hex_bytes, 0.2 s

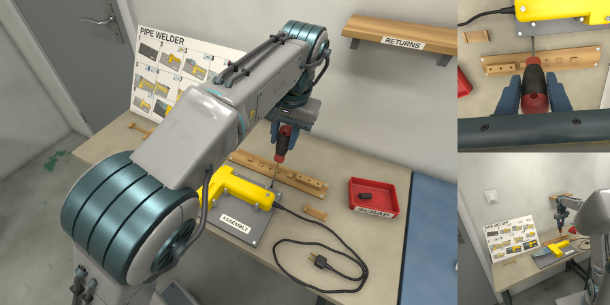R 114 408 404, 1 100 3, -86 -1 51, 32. Camera 567, -2 74 67, 100 3 0

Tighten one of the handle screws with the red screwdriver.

8CA7FD8008028377FFBC0
